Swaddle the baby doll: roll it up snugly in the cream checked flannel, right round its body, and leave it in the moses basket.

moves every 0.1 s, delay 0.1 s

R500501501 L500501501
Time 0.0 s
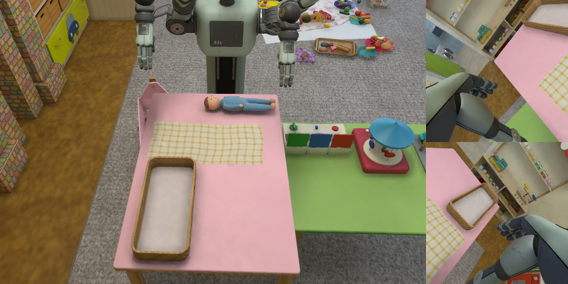C546 R447679521500600501496501400080t513490603i518589604m503590605r489590602e480635603 L558689510500600500504500600081t513510603i518411604m503411605r489410602e600646587

Lt500501500i500498500
Lt500507497i500492496m500495498r500498499
Lt500514493i500486492m500490494r500492496
Lt499517489i500481487m500482488r500488493
Lt499515488i500485489m500487490r500482487
Li500490491m500491493r500487490
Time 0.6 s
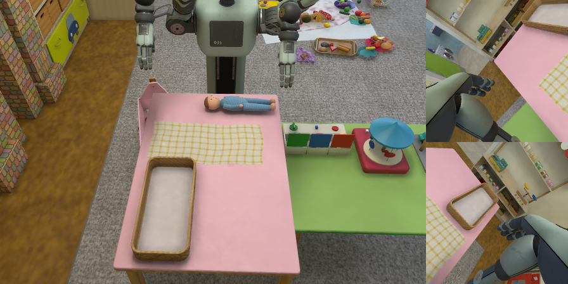C546 R447679521500600501496501400080t513490603i518589604m503590605r489590602e480635603 L559690509500600501504499600081t513522598i518400599m503401600r489403599e600646587

Lt501504495m500494495
Lr500496497
Lt501500500i500501501m500499500r500501500
L497504505t500497503i500506504m500505504r500505504
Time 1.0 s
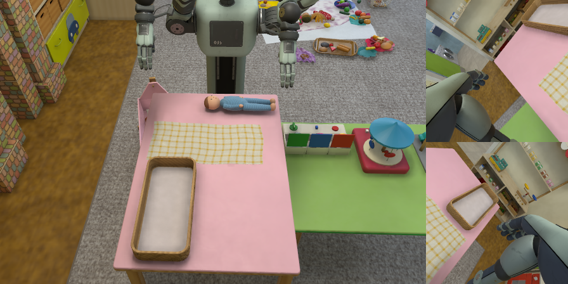C546 R447679521500600501496501400080t513490603i518589604m503590605r489590602e480635603 L559690509500600501504499600081t513531589i518390590m503390591r489390589e600646587

L493510509t500493506i500510507m500509507r500508507
L488518515t500490508i500507505m500511508r500510508
L483527521t500491507i500505504m500505504r500505504
L480532525i500504503m500504503r500504502
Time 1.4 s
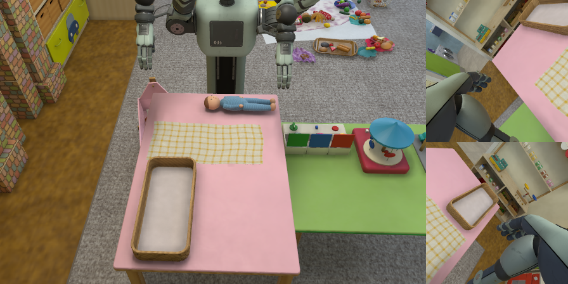C546 R447679521500600501496501400080t513490603i518589604m503590605r489590602e480635603 L555695514500600500504500600081t513524596i518398596m503399599r489399596e602647587

L479534526t500499501i500503502m500501500r500502501
L478535527t500490504i500511504m500507502
L478535528t500504498i500501501m500501501
L478535528t500501499
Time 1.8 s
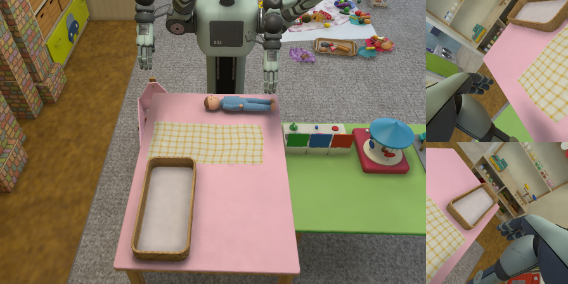C546 R447679521500600501496501400080t513490603i518589604m503590605r489590602e480635603 L547708524500600500504500600081t513519599i518403599m503402600r489401597e601648586

L478535527t500494502i500501501m500501501
L478536527t499500500i500499499m500499499e480500486
L478535526t500501499e475501485
L479534526499501500500t500504498m500498499e471500486
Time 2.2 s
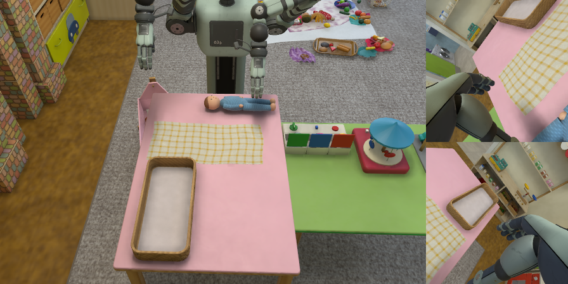C546 R447679521500600501496501400080t513490603i518589604m503590605r489590602e480635602 L538723536500600500504500600081t513515600i518405601m503404601r489401597e594647581

L480532525e467499487
L484526521e470500489
L489519515
L494512509
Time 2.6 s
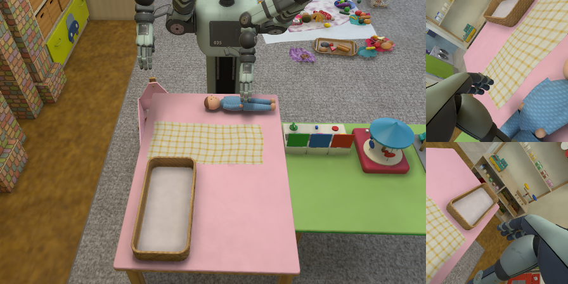C546 R447679521500600501496501400080t513490603i518589604m503590605r489590602e480635603 L529736546500600500505500600081t513519599i518403599m503402600r489401597e580648575

L497505504
hold
hold
L501502501
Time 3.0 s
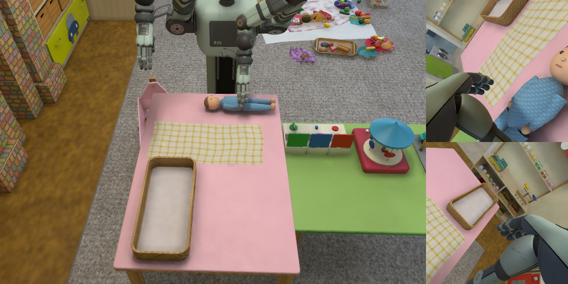C546 R447679521500600501496501400080t513490603i518589604m503590605r489590602e480635603 L528739548500600500505500600081t513519599i518402599m503402600r489401597e576648574

L501510500
L501520500
L500528500
L500531500500501500500
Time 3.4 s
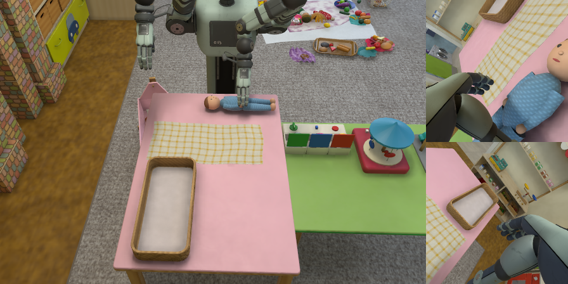C546 R447679521500600501496501400080t513490603i518589604m503590605r489590602e480635602 L528745548500600500505500600081t513519599i518402599m503402600r489401597e574650571

L501529500
L501522500
L501512501
L500505501
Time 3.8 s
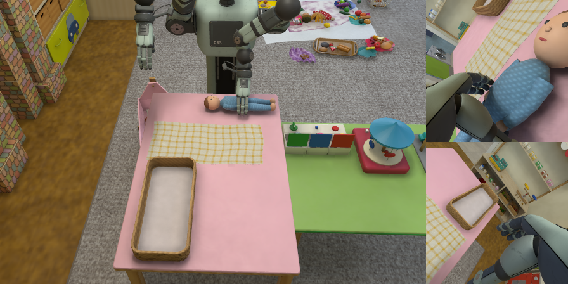C546 R447679521500600501496501400080t513490603i518589604m503590605r489590602e480635603 L528755548500600500506500600081t513519599i518402599m503402600r489401597e568657565

hold
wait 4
L501501502
hold
L500501501
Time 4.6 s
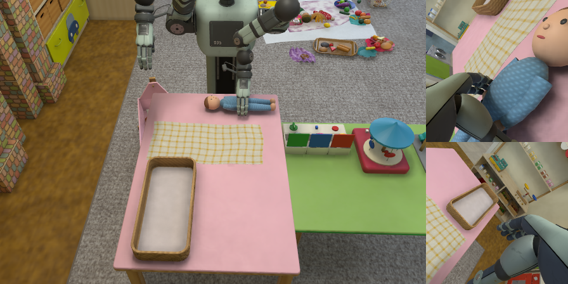C546 R447679521500600501496501400080t513490603i518589604m503590605r489590602e480635603 L528756548500600500506500600081t513519599i518402599m503402600r489401597e567658565

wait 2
Lt500497501i500502501m500503502r500504502
Lt500496502i500503502m500505503r500505503
Lr500505503
Lt500498502i500503502m500505503r500504503
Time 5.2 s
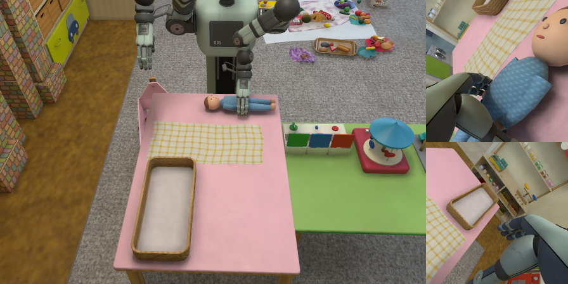C546 R447679521500600501496501400080t513490603i518589604m503590605r489590602e480635603 L528756548500600500506500600081t513516600i518404600m503405602r490405599e567658564

Lt500499501i500504502m500505502r500505502
Lt500498501i500504502m500505502r500505502
Lt500496502i500503502m500505501r500506501
Lt500496502i500502502r500505500
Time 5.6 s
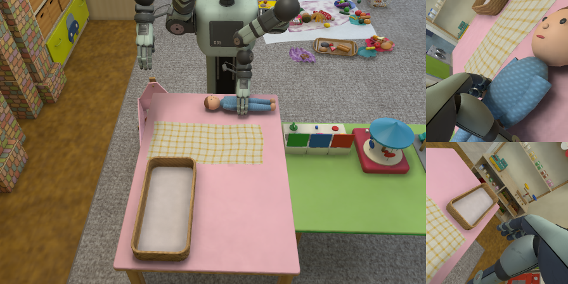C546 R447679521500600501496501400080t513490603i518589604m503590605r489590602e480635603 L528756548500600500506500600081t513514601i518409602m503411605r490411602e567658564

Lt500496502i500503502m500505500r500505500
Lt500496502i500505502m500505500r500504500
Lt500496501i500505502m500505500r500505500
Lt500501500i501500500m500505500r500505500
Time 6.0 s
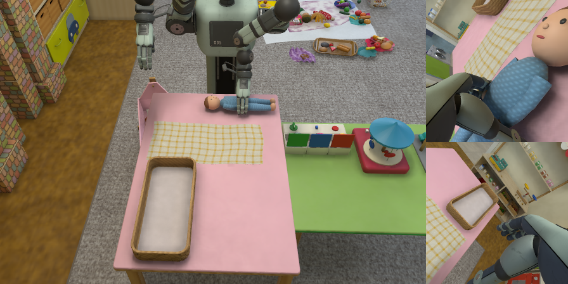C546 R447679521500600501496501400080t513490603i518589604m503590605r489590602e480635603 L528756548500600500506500600081t512511603i518411604m503417605r490418602e567658565

Lm500505500r500505500
Lm500505500r500505500
Li499501500m500505500r500505500
Lm500505500r500505500
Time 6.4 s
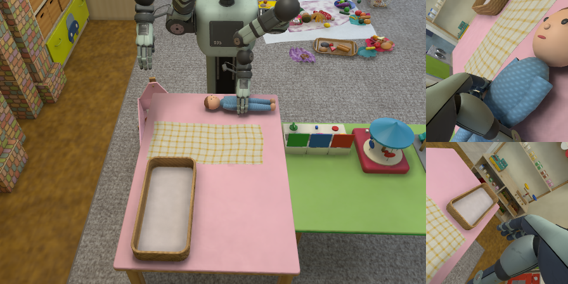C546 R447679521500600501496501400080t513490603i518589604m503590605r489590602e480635603 L528756548500600500506500600081t512512603i518411604m504422605r490423602e567658565

Lm500505500r500505500
Lt500494502i500502501m500501500r500499500
Lt500485504i500505502m500501500r500497500
Lt500477505i500509502m500503500
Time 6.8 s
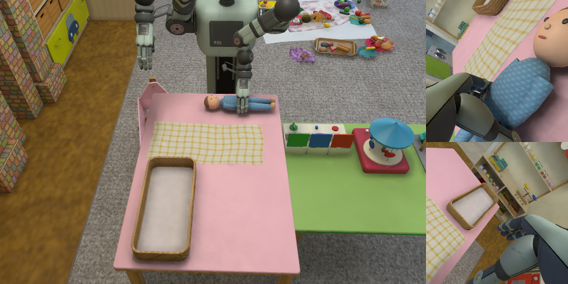C546 R447679521500600501496501400080t513490603i518589604m503590605r489590602e480635603 L528756548500600500506500600081t512513602i517414605m503425605r490425602e567658565

L500496501t500477504i500510502m500506499r500502500
L500487501i500511502m500507499
L499480498500503500500t501481503e522488510
L496476494500507500500r500501500e529491509
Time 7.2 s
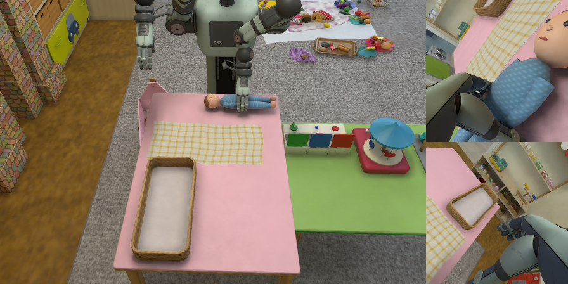C546 R447679520500600501496501400080t513490603i518589604m503590605r489590602e480635603 L528752548500600500506500600076t512508604i518415605m503425605r490424602e568656566

L493482490500511500500
L491491488500514500500
L490498486500517500500
L489500485500518500500
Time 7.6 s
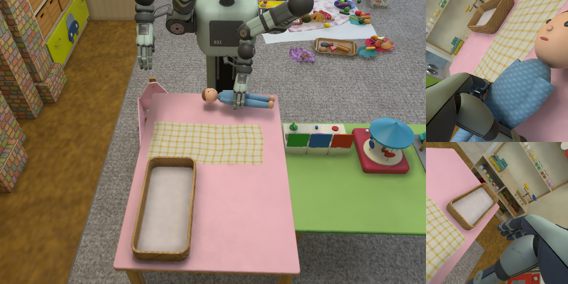C546 R447679521500600501496501400080t513490603i518589604m503590605r489590602e480635602 L524746543500600500524500597075t512508604i518415606m503425605r490425602e579655568

L489500485500518500500
L489500485500518500500
L489500485500518500500
L489500485499518500500
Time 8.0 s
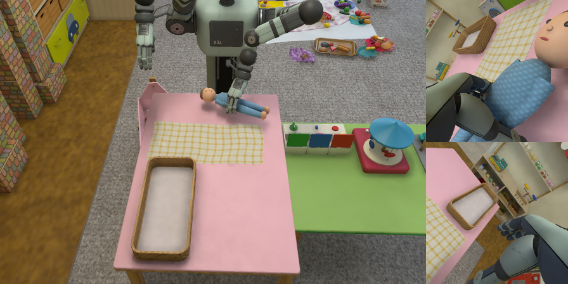C546 R447679521500600501496501400080t513490603i518589604m503590605r489590602e480635603 L519746535500600501552499585075t512508604i518415606m503425605r490425602e590663565

L489500485499518500500
L489500485500518500500
L489500484500518500500
L489500485499518500500e501512494
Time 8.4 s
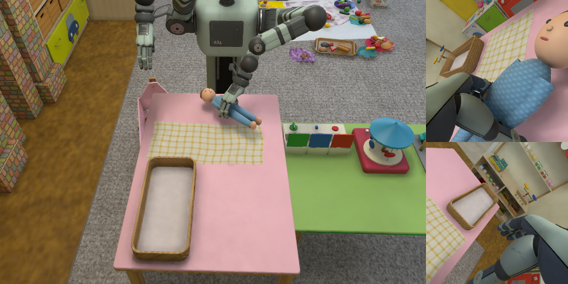C546 R447679521500600501496501400080t513490603i518589604m503590605r489590602e480635603 L514746529500600501571500571075t512508604i518415606m503425605r490425602e592666563

L489500486499518500500
L489500485500518500500
L488500485500517500500
L488500486499517500500
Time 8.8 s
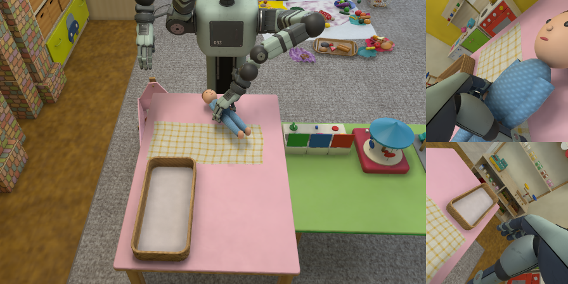C546 R447679521500600501496501400080t513490603i518589604m503590605r489590602e480635603 L509746521500600501589500546075t512508604i518415606m503425605r490425602e590672560

L489500486499517500500
L489499485500517500500
L488500485500518500500
L489500485500518500500
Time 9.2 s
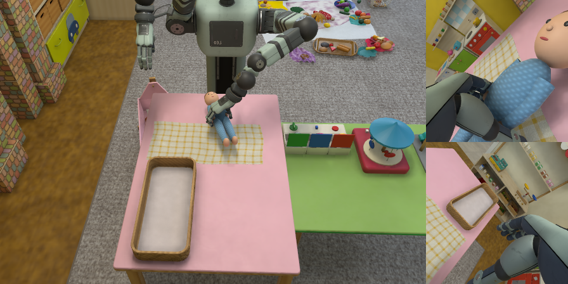C546 R447679521500600501496501400080t513490603i518589604m503590605r489590602e480635603 L504746514500600500598500521075t512508604i518415606m503425605r490425602e582674556

L489501486500517500500
L489501487499517500500
L492507490499514500500t499482503i499509502
L495518494500508500500
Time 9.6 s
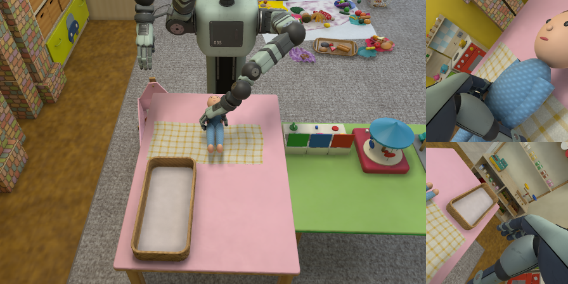C546 R447679521500600501496501400080t513490603i518589604m503590605r489590602e480635603 L499746508500600500600500498075t512508604i518415606m503425605r490425602e573677554

L498523497
L500520499
L501513501
L500506501
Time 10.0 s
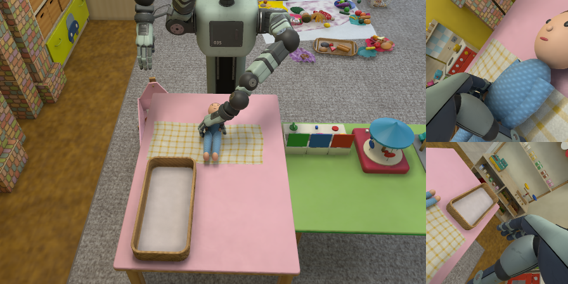C546 R447679521500600501496501400080t513490603i518589604m503590605r489590602e480635603 L499755507500600501600500494075t511508604i517416606m503425605r490425602e569683552

hold
hold
R500501501 Lt501483503i500508502m501506500
Rt500503501i500497501m500497500r500497500 Lt501491502i500504501m500503500
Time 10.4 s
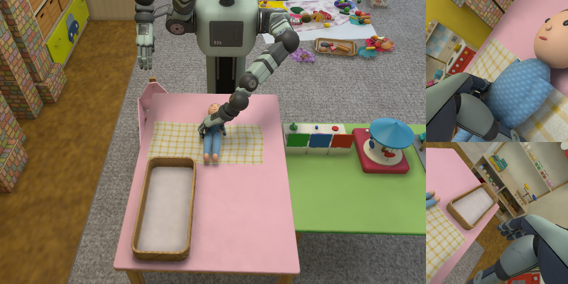C546 R447679521500600501496501400080t513490603i518589604m503590605r489590602e480635603 L498756507500600500600500494075t511508604i517416606m503425605r490425602e568683552

Rt500507501i500493501m500493500r500493500 Lt500501500i500499500m499500500
Rt500510501i500490501m500490500r500490500 Lm500499500r500499500
Rt500511500i500490500m500489500r500489500 Lt500500499
Rt500511500i500490500m500489500r500489500 Lt500498500i500499500m500499500r500498500
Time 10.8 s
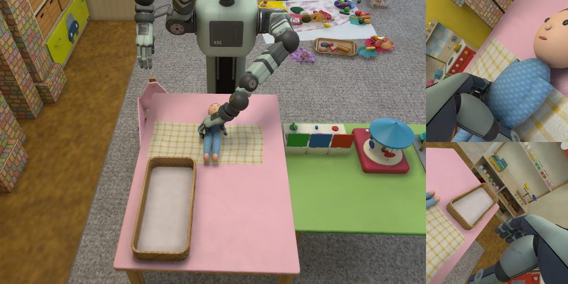C546 R447679521500600501496501400067t513499605i518579606m503580605r490580602e480635603 L498756507500600500600500494081t511512603i517414605m503424605r489424602e568683552

Rt500505500i500498500m500498500r500494500 Lt500499500m500499500r500498500
Rt501520499i500489500m500493500r500496500 L501501501t500505498i500495498m500495500r500494500
Rt500502500i500499500m500498500r500499500 Lt502511495i500490495m500488500r500491500
Rt500508500i500496500m500497500r500498500 Lt500511493m500485498r500485498
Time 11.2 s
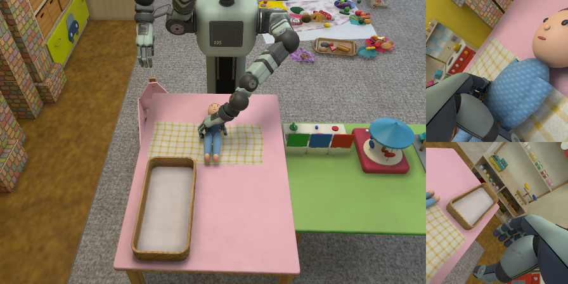C546 R447679521500600501496501400048t513512605i518571606m503574605r490573602e480635603 L499756507500600500600500494081t511513602i517412604m503421606r489420602e569683552

Rt499493500i500502500m500499500r500499500 Lt499506496i500494497m500485496r500485496
Lt500501499m500490496
Rt500495500 Lt502498501
L500495501t502498502
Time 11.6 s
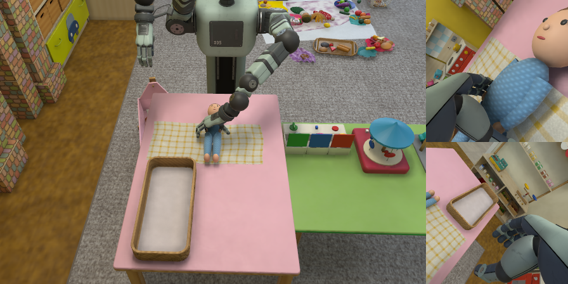C546 R447679521500600501496501400050t512508605i518571606m503572605r490572602e480635603 L499756507500600500600500494081t512521597i518404601m503405602r489404599e569683552

L500486501t502498502
L501473501t500498502
L503461501t499498501
L508461500500497500500t499499500
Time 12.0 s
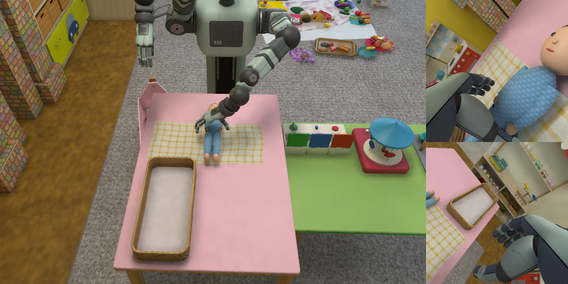C546 R447679521500600501496501400051t513507605i518571606m503572605r490572602e480635603 L499747507500600500600500494081t513518600i518404601m503403601r489403598e569680553

L513473499500490500500e516487506
L518484498500485500500e522491506
L522491497500483500500
L523493496500482500500
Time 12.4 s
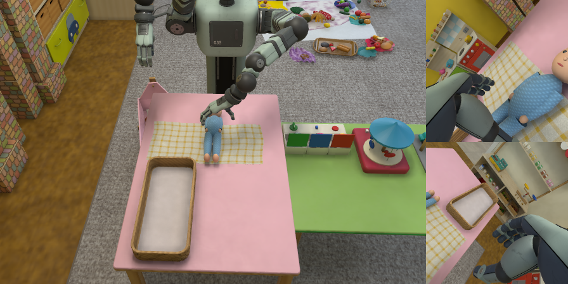C546 R447679521500600501496501400051t513507605i518571606m503572605r490572602e480635603 L505736506500600500599500510081t513518599i518404601m503403601r489403598e576673556

L523494497500482500500
L524494497500482500500
L524494497500483500500
L524493496500482500500
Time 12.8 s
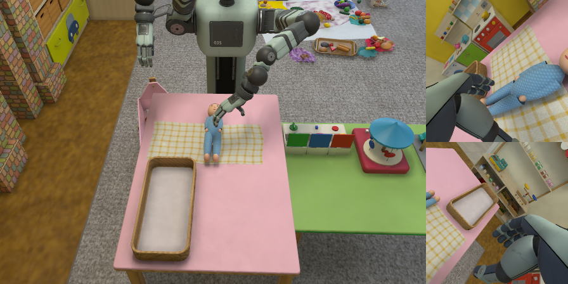C546 R447679521500600501496501400051t513507605i518571606m503572605r490572602e480635603 L515733504500600500593500537081t513518599i518404601m503403601r489403598e586670559

L523494496500482500500
L523494496500482500500
L523494496500483500500
L523493497500483500500
